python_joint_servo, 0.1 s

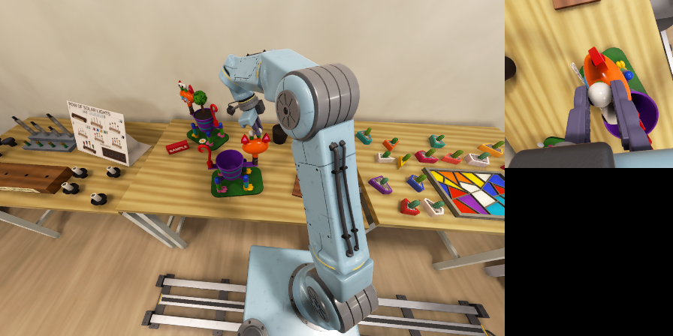R joints -30 31 3 78 -52 108 101, 517 214 308, -10 -40 -91, -98 19 3, 21. Torso joints 513. Base. Camera 16 192 695, 63 6 -78, 10 -100 0
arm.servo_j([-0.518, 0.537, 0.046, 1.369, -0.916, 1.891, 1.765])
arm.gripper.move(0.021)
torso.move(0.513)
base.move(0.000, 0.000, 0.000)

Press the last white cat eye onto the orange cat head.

arm.servo_j([-0.518, 0.537, 0.047, 1.373, -0.912, 1.883, 1.771])
arm.gripper.move(0.012)
